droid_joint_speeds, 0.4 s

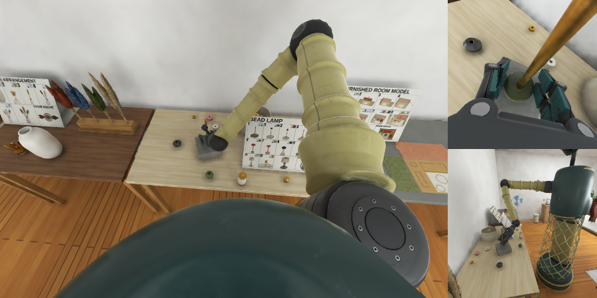R joints 98 40 30 114 5 57 131, 723 -280 114, 73 -7 -68, -9 -100 0, 56. Torso joints 823. Base. Head -30 55. Camera 114 -38 921, 50 -29 -82, -50 -87 0

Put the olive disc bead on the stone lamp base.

[-0.09, -0.02, 0.02, -0.07, -0.05, 0.00, 0.03, 0.55, 0.001, 0.000, 0.000, 0.000, 0.00, 0.00]
